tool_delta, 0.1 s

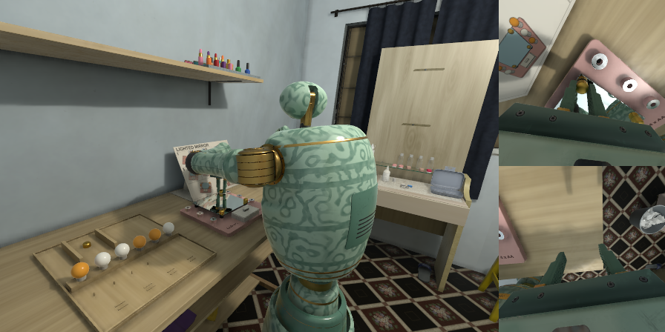R 194 356 1265, 0 100 1, 47 -1 88, 62. L -125 443 1143, 0 100 0, 97 0 -23, 21. Base. Camera 500, 1 26 97, 100 -5 0

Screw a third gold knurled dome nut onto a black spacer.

R500500500 L500500501500500554493 B500500500
